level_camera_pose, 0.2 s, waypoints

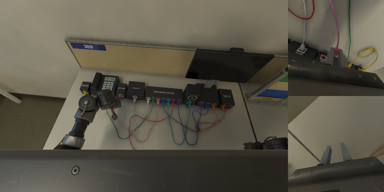R 530 754 80, -1 100 0, -91 -1 42, 30. L -188 746 353, -5 97 26, -99 0 -17, 15. Base. Head 0 60. Camera 830, 0 87 50, 100 0 0
R632688270499600500409499542030 L453686338495597526401500483015 B500500500 E500500

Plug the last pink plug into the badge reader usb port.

R632689270 L456690349502596527400500508000 E500499
